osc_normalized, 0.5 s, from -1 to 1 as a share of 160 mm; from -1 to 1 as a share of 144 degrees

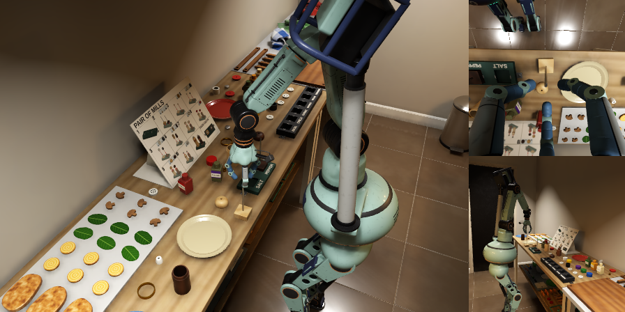R 265 192 181, 0 1 -100, 52 85 1, 42, tips 0 -29 146, 25 14 146, -25 15 146. Base. Camera -110 1127 1088, 31 -71 -63, -92 -39 -1

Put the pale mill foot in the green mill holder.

[0.007, -0.024, -0.491, 0.000, 0.000, 0.000, 0.62, 0.000, 0.051, 0.004, -0.045, -0.023, 0.000, 0.046, -0.024, 0.000, 0.000, 0.000, 0.000]
